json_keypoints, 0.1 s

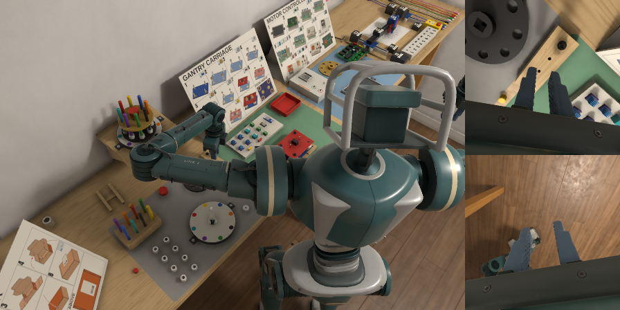R 458 -520 975, 0 1 -100, -30 -95 -1, 30. L 361 360 907, 1 1 -100, 95 -31 0, 18. Base. Camera -473 318 1946, 62 -2 -78, -3 -100 0
{"right": {"points": [457.6, -521.5, 1095.1, 465.4, -496.3, 975.4, 450.1, -544.4, 974.9]}, "left": {"points": [360.1, 358.8, 1027.4, 378.7, 354.5, 907.4, 342.8, 366.2, 907.4]}, "base": [0.0, 0.0, 0.000]}

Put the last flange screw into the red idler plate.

{"right": {"points": [457.7, -521.7, 1094.5, 465.4, -496.5, 974.7, 450.1, -544.6, 974.2]}, "left": {"points": [364.9, 364.3, 1025.4, 384.6, 368.2, 905.6, 347.1, 364.0, 905.2]}, "base": [0.0, 0.1, 0.000]}
